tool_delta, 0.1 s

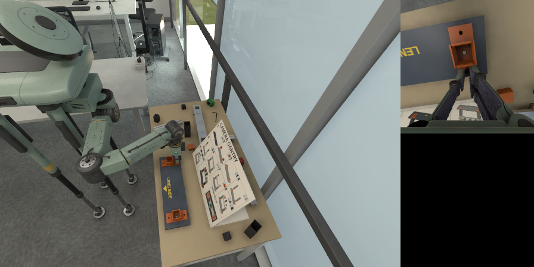R -95 898 581, 0 100 0, -4 0 100, 9. Base. Camera 939, 3 76 65, 100 -4 0

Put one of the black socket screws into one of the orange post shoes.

R501497500500500554491 B500500500
